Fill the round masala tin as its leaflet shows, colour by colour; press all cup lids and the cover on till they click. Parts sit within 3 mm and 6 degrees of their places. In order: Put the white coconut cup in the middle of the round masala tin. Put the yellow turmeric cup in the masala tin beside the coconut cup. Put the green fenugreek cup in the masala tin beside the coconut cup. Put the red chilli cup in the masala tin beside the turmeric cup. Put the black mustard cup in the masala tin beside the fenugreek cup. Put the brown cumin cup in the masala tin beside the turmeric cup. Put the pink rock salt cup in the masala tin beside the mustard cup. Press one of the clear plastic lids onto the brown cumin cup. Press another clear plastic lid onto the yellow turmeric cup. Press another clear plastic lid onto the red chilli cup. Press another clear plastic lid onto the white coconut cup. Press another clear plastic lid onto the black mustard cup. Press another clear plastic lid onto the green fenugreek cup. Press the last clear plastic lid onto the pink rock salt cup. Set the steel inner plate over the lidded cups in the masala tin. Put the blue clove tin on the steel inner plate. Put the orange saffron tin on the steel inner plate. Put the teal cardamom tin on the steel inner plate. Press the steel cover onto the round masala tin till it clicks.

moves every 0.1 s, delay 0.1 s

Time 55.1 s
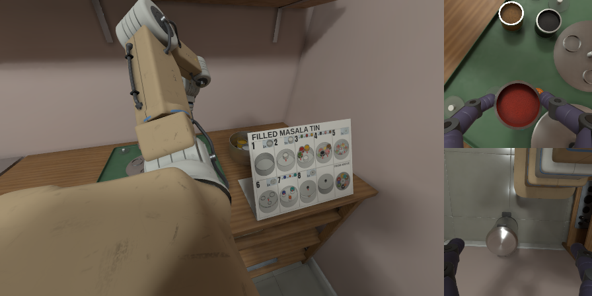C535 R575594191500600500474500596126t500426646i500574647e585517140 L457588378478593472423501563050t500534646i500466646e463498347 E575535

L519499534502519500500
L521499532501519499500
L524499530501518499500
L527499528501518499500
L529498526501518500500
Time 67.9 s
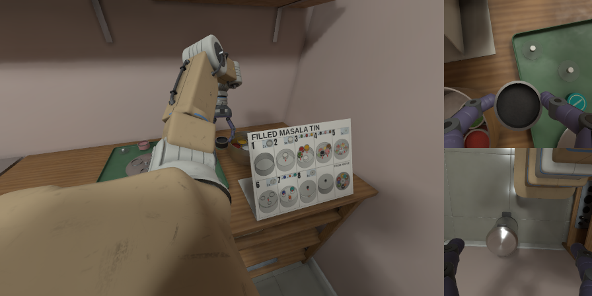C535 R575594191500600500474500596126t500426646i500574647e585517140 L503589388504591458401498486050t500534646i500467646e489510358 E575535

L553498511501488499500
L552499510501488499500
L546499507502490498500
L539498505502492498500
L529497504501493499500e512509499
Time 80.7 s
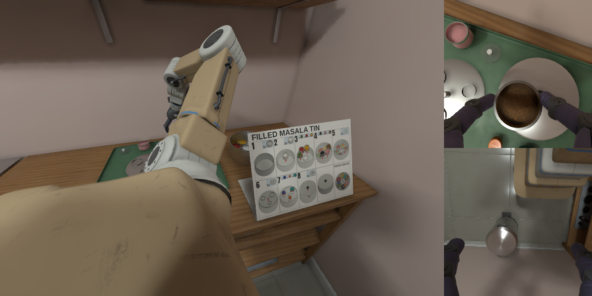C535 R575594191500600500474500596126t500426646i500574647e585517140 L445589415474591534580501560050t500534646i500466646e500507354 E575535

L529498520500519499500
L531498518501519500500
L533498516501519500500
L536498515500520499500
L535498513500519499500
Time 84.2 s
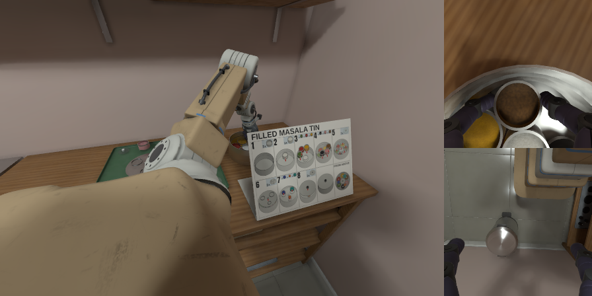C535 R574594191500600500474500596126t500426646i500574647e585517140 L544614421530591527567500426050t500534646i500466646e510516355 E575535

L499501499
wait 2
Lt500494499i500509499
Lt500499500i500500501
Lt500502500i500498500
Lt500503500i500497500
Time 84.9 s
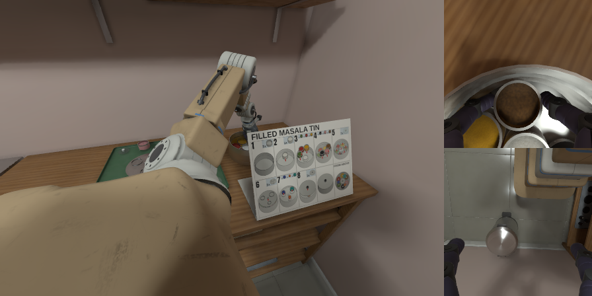C535 R574594191500600500474500597126t500426646i500574647e585517140 L544614421530591527567500426053t500535646i500465647e509517356 E575535

hold
hold
L499491498
L499478498e493487497
L498464499t500507500i500493500e489478494
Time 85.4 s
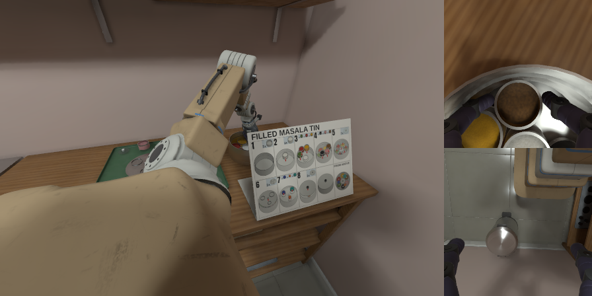C535 R574594191500600500474500596126t500426646i500574647e585517140 L544613421530591527567500426057t500537646i500463647e509516356 E575535

L494453499500499500500
L481456501500497500500t500506500
L463470503500494500500
L450484506500492500500
L445493506500491500500
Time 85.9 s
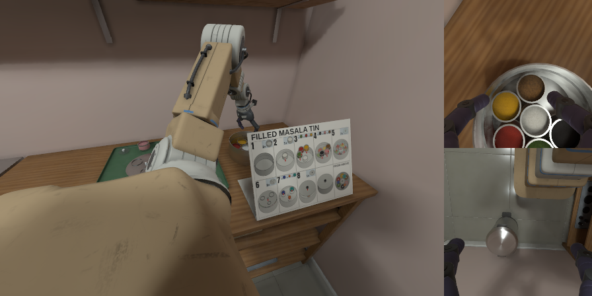C535 R574594191500600500474500596126t500426646i500574647e585517140 L533594423529591530571500430071t500544646i500457647e500503352 E575535

L444497505500491500500
L444498504500491500500
L444498503500491501500
L444498503500491501500
L445498503500491500500
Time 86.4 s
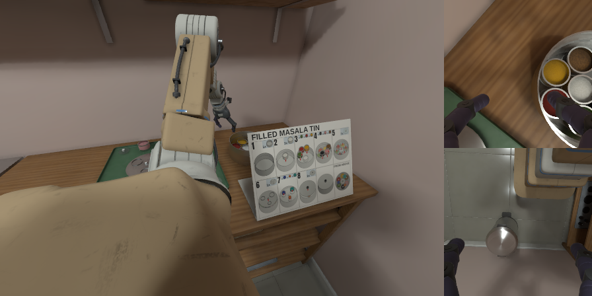C535 R575594191500600500474500596126t500426646i500574647e585517140 L503594426524591534582500443071t500544646i500457647e486500352 E575535

L445499502501490500500
L444499501501490500500
L445498500500491500500
L445498499500491500500
L444498499501491501500
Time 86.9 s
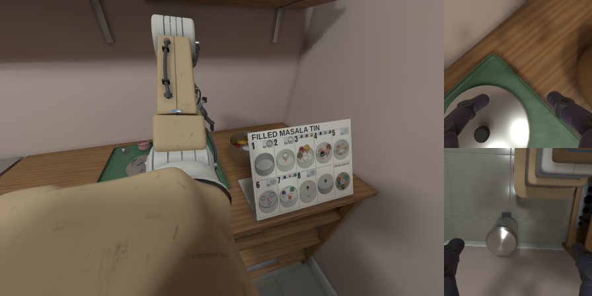C535 R575594191500600500474500596126t500426646i500574647e585517140 L474594427518591538591499458071t500544646i500457647e473500352 E575535

L445498499501491501500
L444498498500491500500
L444498497500491500500
L445499496501491501500
L444498495501490501500
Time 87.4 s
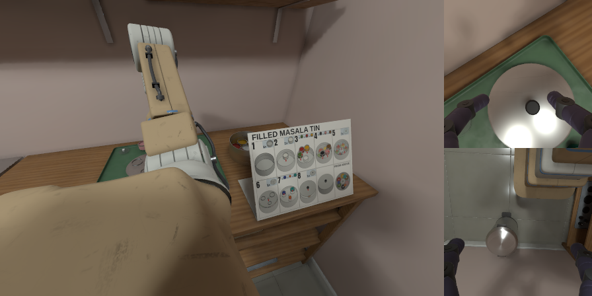C535 R575594191500600500474500596126t500426646i500574647e585517140 L444594427512591541596500473071t500544646i500456647e460504351 E575535

L444498495501490500500
L444498494501491500500
L444499493501491501500
L445499493500491501500
L445500493500490501500
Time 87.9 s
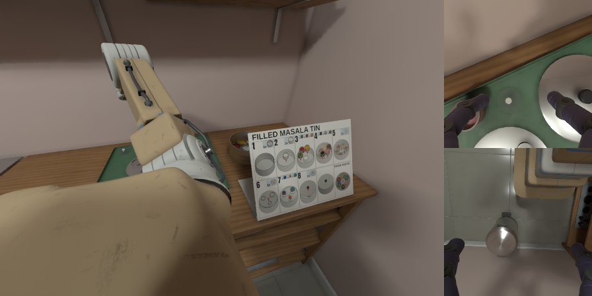C535 R575594191500600500474500596126t500426646i500574647e586517140 L415594424505590543599500490071t500544646i500456647e445512347 E575535

L449503493501491500500e473527489
L456506493501492500500e478527491
L468509493500494501500
L479512496500496502500
L490510498
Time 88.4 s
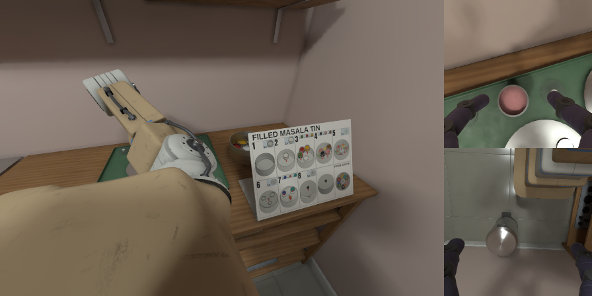C535 R575594191500600500474500596126t500426646i500574647e586517140 L392598422499590544600499503071t500544646i500456647e433526343 E575535

L496504499
hold
hold
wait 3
L500498498
hold
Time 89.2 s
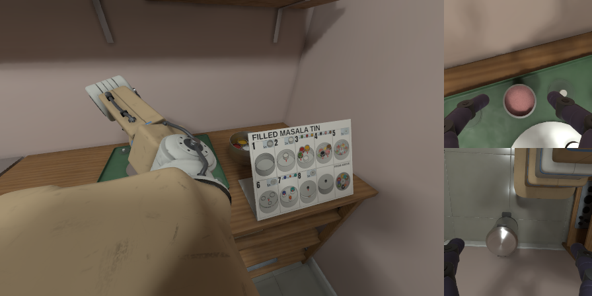C535 R575594191500600500474500597126t500426646i500574647e586517140 L391600422498590544600500504071t500544646i500456647e432530344 E575535

L500498498
hold
hold
L500512499
L501525499
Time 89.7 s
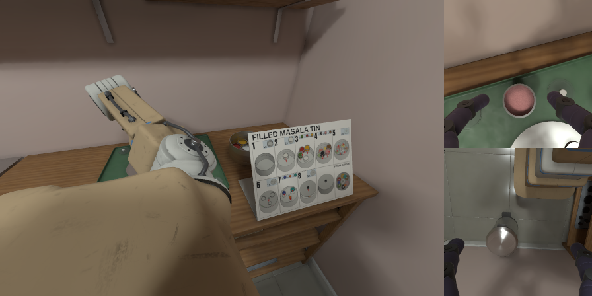C535 R575594191500600500474500596126t500426646i500574647e586517140 L391600421498590544600501504071t500544646i500456647e432529344 E575535

L501528499
L500525499t500496500i500504500
L500517498i500505500
L500509498i500504500
L500503498t500496500i500506500
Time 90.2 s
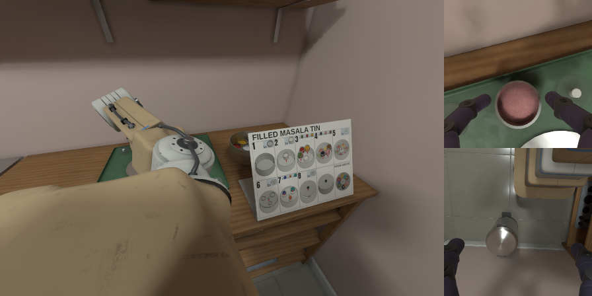C535 R575594191500600500474500596126t500426646i500574647e586517140 L391613421498590544600500504064t500541646i500460647e431538344 E575535

L500500499t500499500i500501500
Li500499500
Lt500495500i500505500
Lt500495500i500505500
Lt500495500
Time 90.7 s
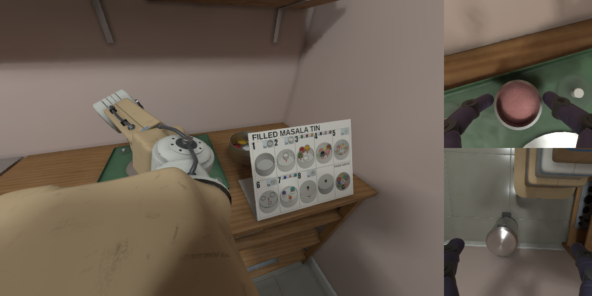C535 R575594191500600500474500597126t500426646i500574647e586517140 L391614422498590544600500504057t500537646i500463647e431539345 E575535

Lt500499500i500501500
Lt500495499i500507499
Lt500491498i500514497
Lt500488498i500518496
Lt500489498
Lt500488497i500518496
hold
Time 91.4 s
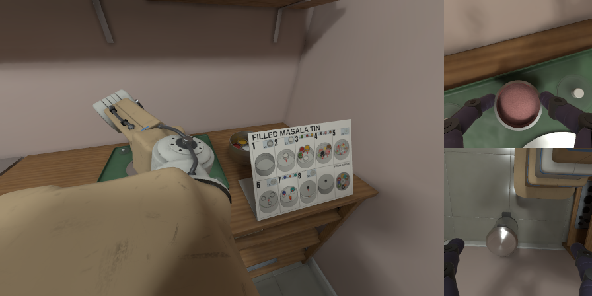C535 R575594191500600500474500596126t500426646i500574647e586517140 L391614422498590544600500504051t500534646i500466646e431539345 E575535

hold
L500486498t500489498
L500472498
L501457498
L504450498500501499500
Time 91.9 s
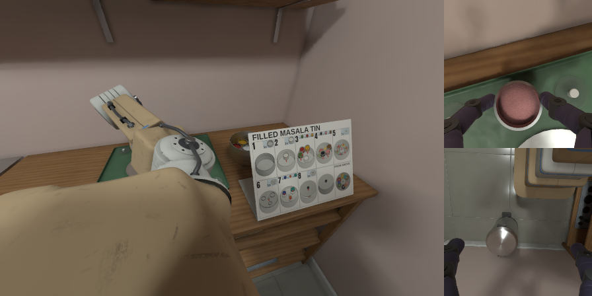C535 R575594191500600500474500597126t500426646i500574647e586517140 L391609421498590544600501504051t500534646i500466646e431534344 E575535

L516452499500506499500
L531462501500511499500
L542477501500514500500e509469494
L550490501500517499500
L553497500500519499500
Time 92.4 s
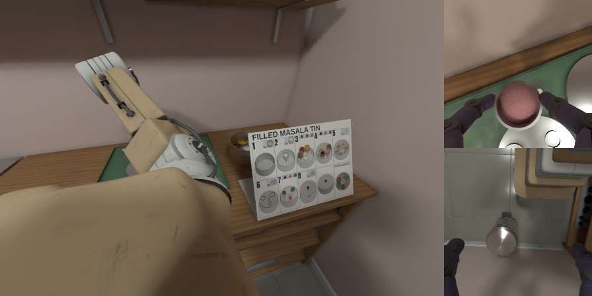C535 R575594191500600500474500597126t500426646i500574647e586517140 L403589422503590543600501491051t500534646i500466646e435516341 E575535

L552499499500519499500
L554499499499519499500
L553498498499518500500
L553498497500518500500
L552498497500518499500
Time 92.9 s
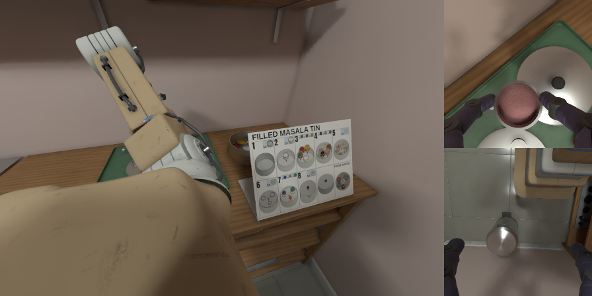C535 R575594191500600500474500597126t500426646i500574647e586517140 L432589422517591539591501458051t500534646i500466646e443506341 E575535

L552498497499519499500
L553499497499519499500
L553498496500518499500
L553498494500518499500e515496506
L553498494500518500500e516498507
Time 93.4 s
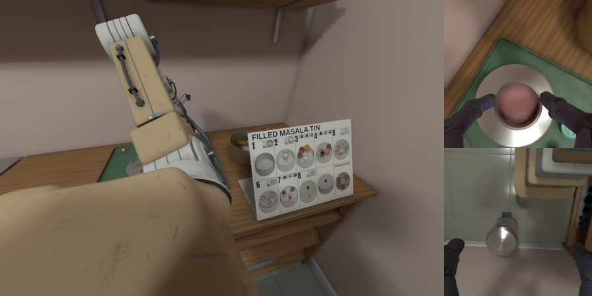C535 R575594191500600500474500597126t500426646i500574647e585517140 L460589421529591531572500430051t500534646i500466646e452501344 E575535

L551498494500518500500
L552498493500518500500
L551498493499517499500
L552498492499518499500
L552498492500518500500
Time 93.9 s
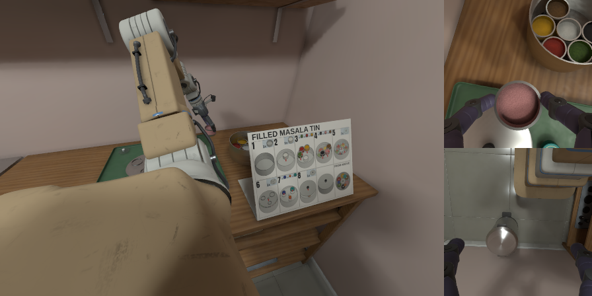C535 R575594191500600500474500597126t500426646i500574647e585517140 L489588418537591519545500411051t500534646i500466646e462500348 E575535

L552498491500518500500
L553498490500518499500
L551498490500517499500
L552497489500517500500
L552497488500518500500
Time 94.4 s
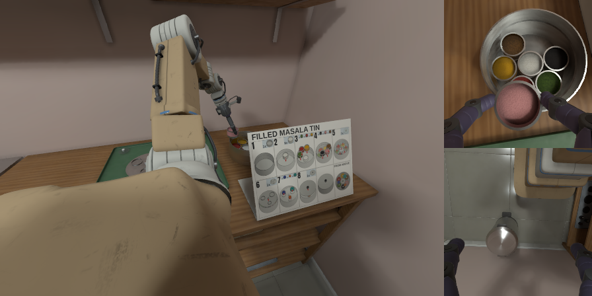C535 R575594191500600500474500596126t500426646i500574647e585517140 L517589413541591505514500401051t500534646i500466646e475502353 E575535

L550497489501517499500
L545498489501515499500
L537498490500513500500
L527498492500510500500
L519498494500507499500e517510503
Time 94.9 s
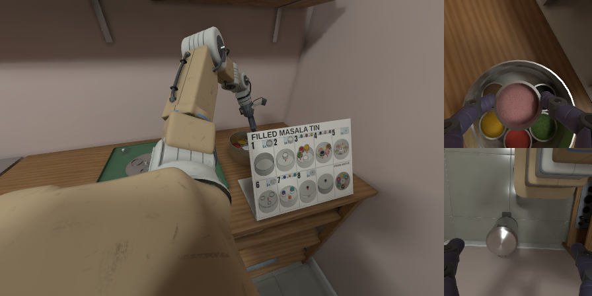C535 R574594191500600500474500596126t500426646i500574647e585517140 L543589407540592493484500401051t500534646i500466646e490507356 E575535

L510497496
hold
hold
hold
hold
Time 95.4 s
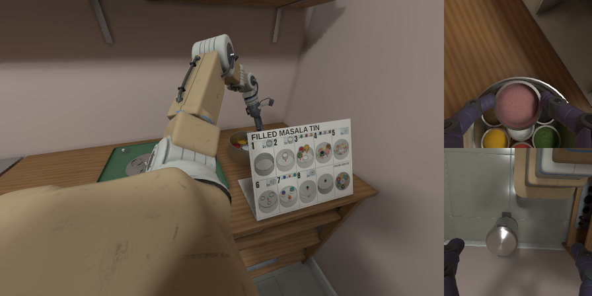C535 R574594191500600500474500596126t500426646i500574647e585517140 L548589406540591491478500402051t500534646i500466646e495509357 E575535

hold
hold
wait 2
L500508498
L501521498
L501533498
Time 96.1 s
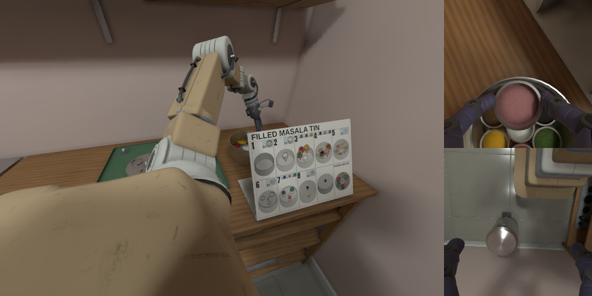C535 R574594191500600500474500596126t500426646i500574647e585517140 L549592406540591491478500402051t500534646i500466646e495510357 E575535

L499539499
L498536499
L498529499
L499520498
L499514498
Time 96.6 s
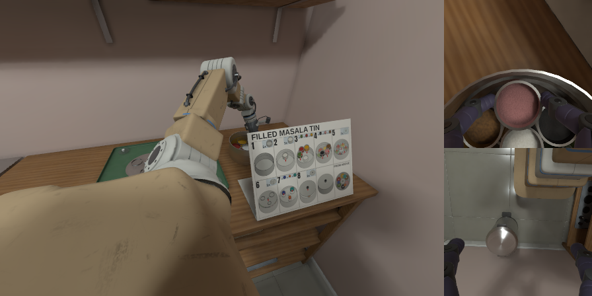C535 R574594191500600500474500596126t500426646i500574647e585517140 L549610406540591491478500402051t500534646i500466646e498520361 E575535

L499508498
L499504498
hold
hold
hold
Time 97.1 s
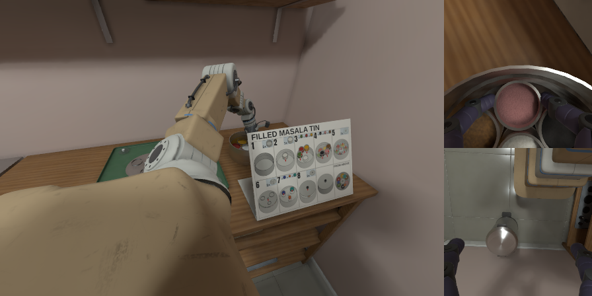C535 R574594191500600500474500596126t500426646i500574647e585517140 L549614406540591491478500402051t500534646i500467646e499523362 E575535

Lt500494499i500509499
Lt500499500i500501500
Lt500502500i500498500
L499499499t500503500i500497500
hold
Li500499500
L499493498
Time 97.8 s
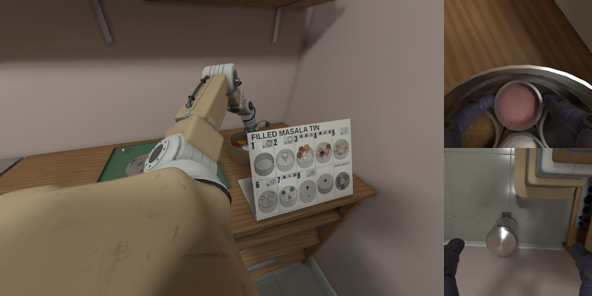C535 R574594191500600500474500596126t500426646i500574647e585517140 L549614406540591491478500402055t500537646i500464646e499524362 E575535

L499483498i500498500
L499471498i500499500
L500461498
L500460498
L499467498
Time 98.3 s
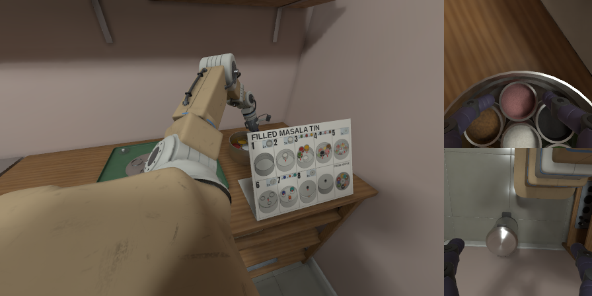C535 R574594191500600500474500596126t500426646i500574647e585517140 L549604406540591491478500402057t500537646i500463646e497517360 E575535

L499480498
L499491499
hold
hold
hold
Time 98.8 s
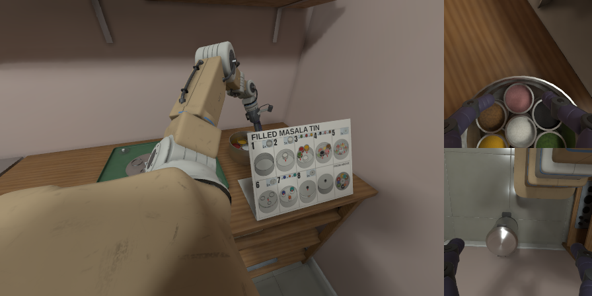C535 R574594191500600500474500597126t500426646i500574647e585517140 L549595406540591491478500402057t500537646i500463646e496512358 E575535

Lt500502501i500498501
Lt500511503i500489503
Lt500523503i500476502
Lt500528501i500469500
Lt500524498i500473497
Lt500515497i500484497
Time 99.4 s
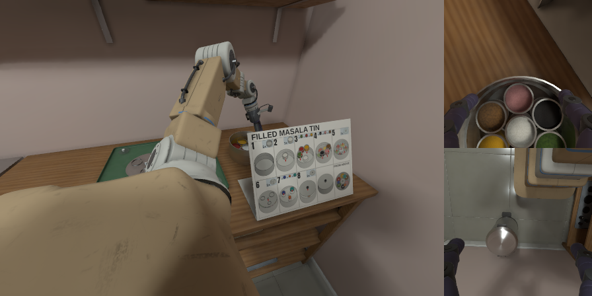C535 R574594191500600500474500596126t500426646i500574647e585517140 L549595406540591491478500402110t500563649i500437649e496512358 E575535

Lt500509497
hold
Lt500501500
L494496501500498500500t500487500i500512500
L486493505500494499500
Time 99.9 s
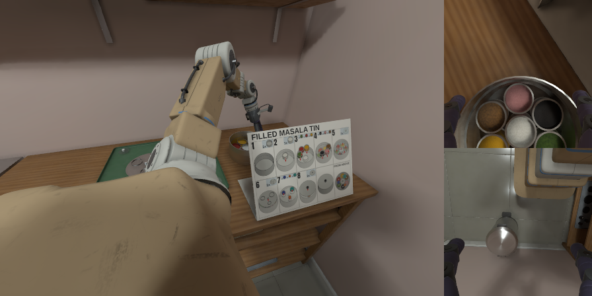C535 R574594191500600500474500596126t500426646i500574647e585517140 L549595406540591491478500402126t500575646i500426647e496512358 E575535

L475493509500489498500t500489499i500511499
L463496513500485498500t500493499i500510499
L457498515500483498500t500494500i500511500
L454498516500482498500t500494500i500512500
L455498515501482498500t500494500i500513499
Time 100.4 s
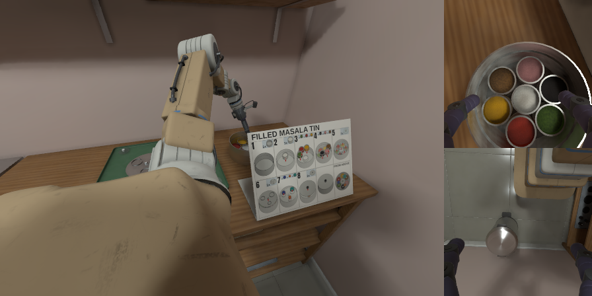C535 R574594191500600500474500596126t500426646i500574647e585517140 L532593414544590501503500400094t500557646i500446647e486509358 E575535

L454498514501481498500t500493500i500512495
L453498512501481498500t500493500i500513489
L451499512501481498500t500492500i500513485
L451499511501482498500t500492497i500511489
L451499510501482498500t500491493i500510494
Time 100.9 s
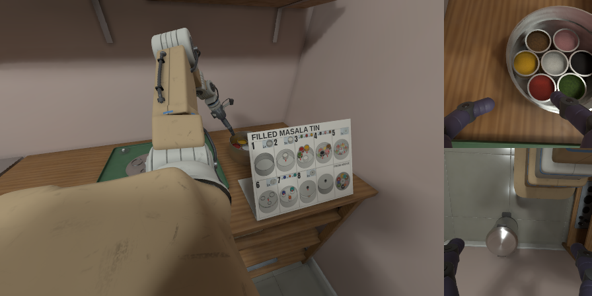C535 R575594191500600500474500597126t500426646i500574647e585517140 L507593422545588518537500407062t500546646i500467634e472506355 E575535

L449498509501481498500t500492490i500510498
L449498508501482499500t500488487i500505499
L450498507502482499500t500490491i500505500
L449498506502481498500t500492494i500504500
L448498504502481498500t500494498i500503500
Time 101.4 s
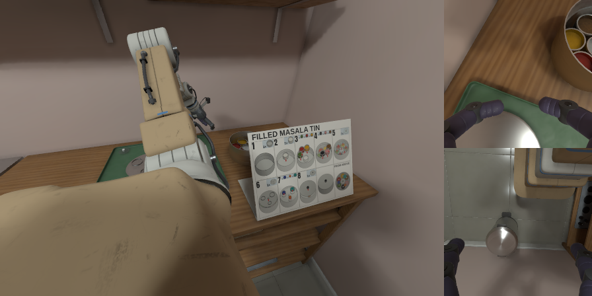C535 R575594191500600500474500596126t500426646i500574647e585517140 L480593428539585534566500425036t500530631i500477630e460506352 E575535

L447498503502481499500t500495499
L447499502502481499500t500494500
L447499501502482499500i500502499
L447498500503482500500t500495499i500505498
L446498498503481500500t500501500i500501500e481503490
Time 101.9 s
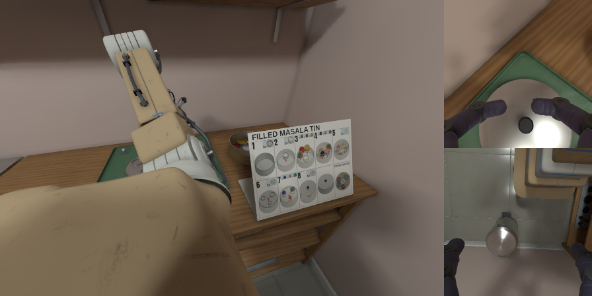C535 R575594191500600500474500596126t500426646i500574647e585517140 L452594430528583548587499451025t500522630i500480630e450507347 E575535

L446498497502481499500t500499499i500503499
L447499496502481499500t500500501i500497502
L448499494503481500500i500498501
L446498493503481501500
L447498492502482501500
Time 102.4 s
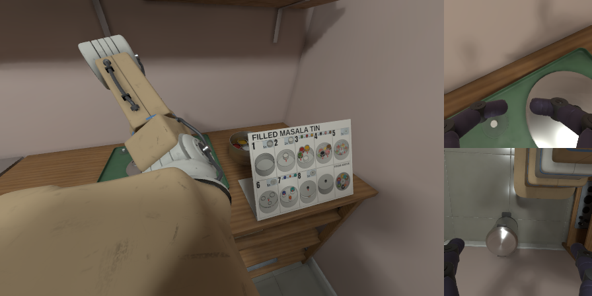C535 R575594191500600500474500596126t500426646i500574647e586517140 L423594429510580559599499484023t500521630i500481630e440510342 E575535

L448498491502482500500
L448499489503481500500
L447499487503481501500
L447498486503481501500
L448498485502481501500
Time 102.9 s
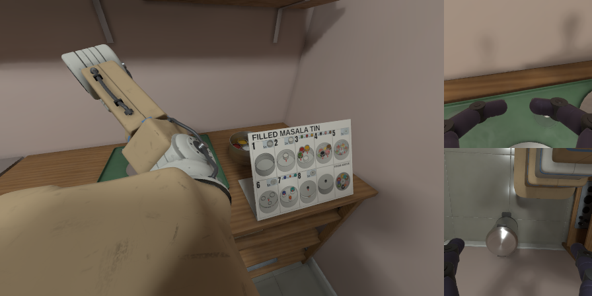C535 R575594191500600500474500596126t500426646i500574647e586517140 L394594424489578562598499518024t500521630i500480631e433514338 E575535

L449500484502482501500
L449503483502481502500
L457509484502484502500e488520496
L466517487502487502500e487525495
L477520491501491501500e490525497
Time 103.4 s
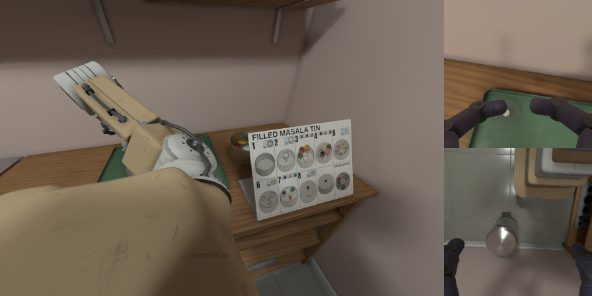C535 R575594191500600500474500596126t500426646i500574647e586517140 L369597416469575558588499548024t500521630i500480631e427521335 E575535

L489519495500495501500e494520498
L497514498
hold
L500500499
hold
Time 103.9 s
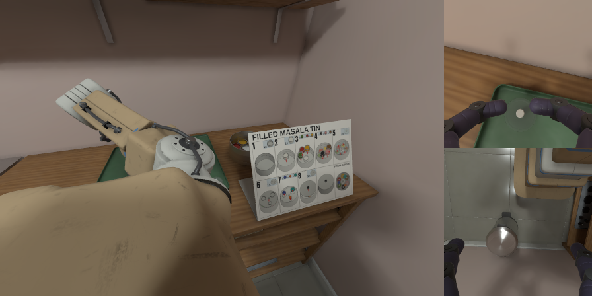C535 R575594191500600500474500596126t500426646i500574647e586517140 L364604414464574557585500553024t500521630i500480631e424530334 E575535

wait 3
L501499499
hold
L501498499
hold
hold
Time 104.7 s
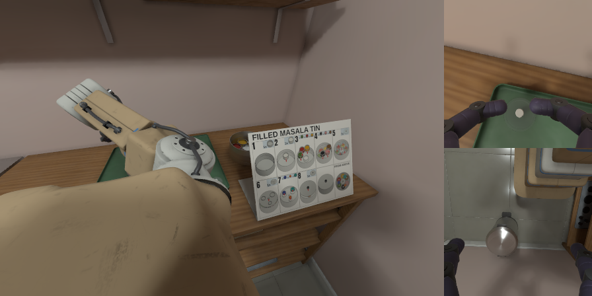C535 R575594191500600500474500596126t500426646i500574647e586517140 L364605415464574556585500553024t500521630i500480631e424530334 E575535

L500508498
L500518498e496518499
L501527499e494528497
L500532499e496533498
L500528499e499529501
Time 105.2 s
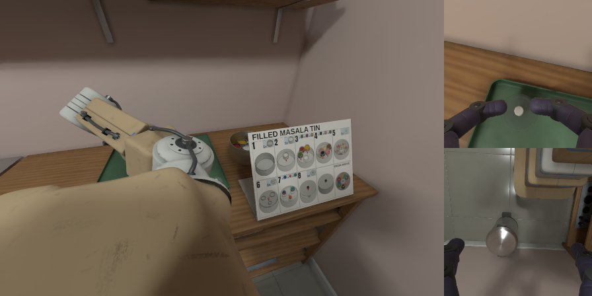C535 R575594191500600500474500596126t500426646i500574647e586517140 L364612414465574557585500553024t500521630i500480631e422537333 E575535

L501520499t500499500i500501500
L500512499t500497499i500504499
L500505499t500499500i500501500
Lt500498499i500503499
L500500498t500496499i500505498
